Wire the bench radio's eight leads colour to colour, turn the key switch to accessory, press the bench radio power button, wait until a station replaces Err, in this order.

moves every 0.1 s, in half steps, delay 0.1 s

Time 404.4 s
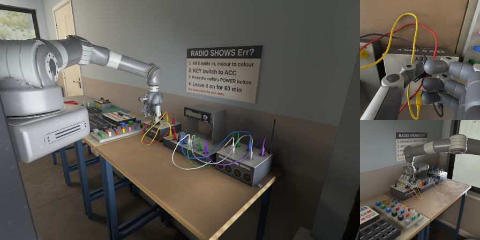C517 R463585533500600500431501573000t500497677i530514632m500514632r470514633e396490466

R489500517
R489500517t500511495
Rt500512494
Rt500514493
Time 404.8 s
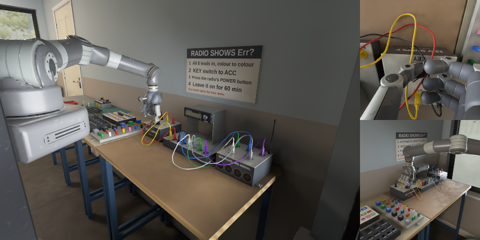C517 R463585533500600499432501573000t500495678i530514632m500514632r470514633e396490466

Rt500515493
Rt500516492
hold
Rt500517491
R492500514t500518491
R492500504t500519490
R494494495t500519490
R494484491t500517490
R499468492
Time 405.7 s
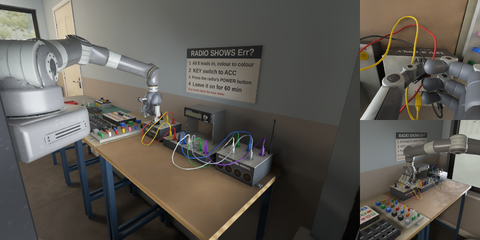C517 R463584531500600499431500573000t500504674i530514632m500514632r470514633e394488465

R502452494t500509495
R516444499t500496503
R535436517t500489507
R551436532t500487507
